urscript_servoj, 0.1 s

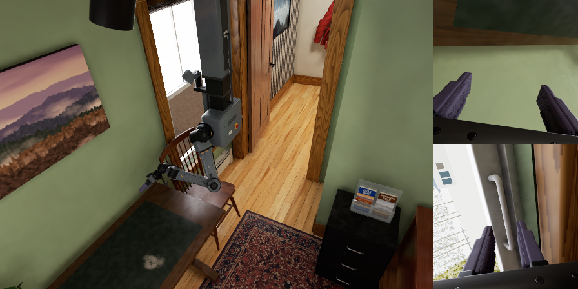R joints 15 43 -81 63 40 -12 -17, 470 -383 594, 87 -2 -50, -50 1 -87, 33. L joints -31 14 41 135 -12 -67 4, 324 587 951, 51 62 -59, -34 78 53, 94. Torso joints 564. Base. Camera -871 1453 2287, 43 -68 -60, -87 -49 -8
servoj([0.2581, 0.7501, -1.4094, 1.0919, 0.6974, -0.2050, -0.2978]) # right
rq_move(167) # right
servoj([-0.5402, 0.2488, 0.7225, 2.3555, -0.2127, -1.1775, 0.0769]) # left
rq_move(0) # left
set_torso([0.564])
set_base([0.000, 0.000, 0.0000])

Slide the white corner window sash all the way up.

servoj([0.2977, 0.6502, -1.3885, 0.9149, 0.6468, -0.1408, -0.2641]) # right
servoj([-0.5419, 0.2503, 0.7205, 2.3551, -0.2090, -1.1767, 0.0763]) # left
set_base([0.000, 0.000, 0.0005])
